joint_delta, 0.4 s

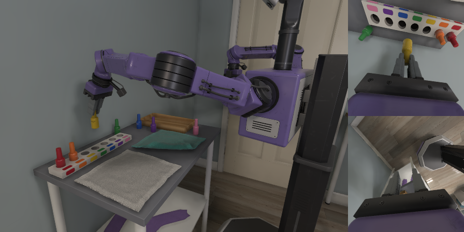R joints 170 62 30 128 -25 -104 0, 371 -270 193, 1 0 -100, -98 18 -1, 34. L joints 143 69 40 87 -61 -81 51, 580 498 175, 41 11 -91, -25 97 0, 14. Torso joints 629. Base. Camera -145 863 390, 62 -73 -29, -76 -65 2

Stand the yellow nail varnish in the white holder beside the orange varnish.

R500501499500499499500500 L502595465492439539412486 B500500500
